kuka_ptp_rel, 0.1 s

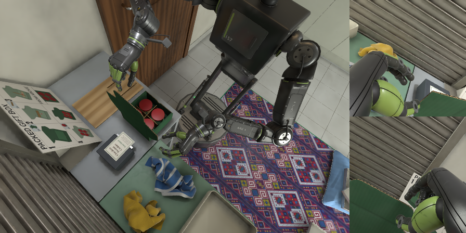R joints 92 52 -84 113 43 -56 69, 581 -164 331, 40 22 -89, 90 10 43, 17, tips 15 24 124, 15 69 125, 6 44 74, -10 40 66, -21 40 60. L joints 35 32 -50 107 -4 -52 129, 590 60 188, 57 -71 -42, -78 -62 0, 34, tips 15 -22 125, 24 -71 126, 6 -71 126, -10 -41 66, -22 -39 60. Torso joints 458. Base. Camera 732 170 872, -34 -22 -91, -71 69 10

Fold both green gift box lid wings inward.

R: PTP_REL {A1 -0.23, A2 -1.24, A3 0.13, A4 -2.79, A5 0.70, A6 1.33, A7 -1.25}
L: PTP_REL {A1 0.09, A2 0.04, A3 0.04, A4 -0.05, A5 0.14, A6 0.04, A7 -0.07}
L: GRIP(33.7)
